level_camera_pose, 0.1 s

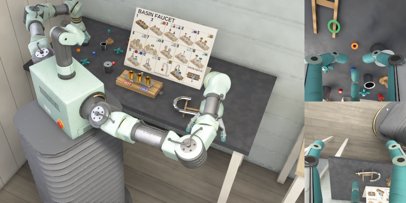R 264 1097 962, 0 100 0, -67 0 74, 142, tips 0 -82 147, 71 41 147, -71 41 147. L -395 1299 1792, 0 100 0, -32 0 95, 36, tips 0 26 133, 22 -13 133, -22 -13 132. Base. Camera 2205, 2 71 71, 100 -3 0
R566774490500600500433500574142t500500500i500500500m500500500 L401825698500600500468500595036t500500500i500500500m500500500 B500500500

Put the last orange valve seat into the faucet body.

L400826698500600500467500594036
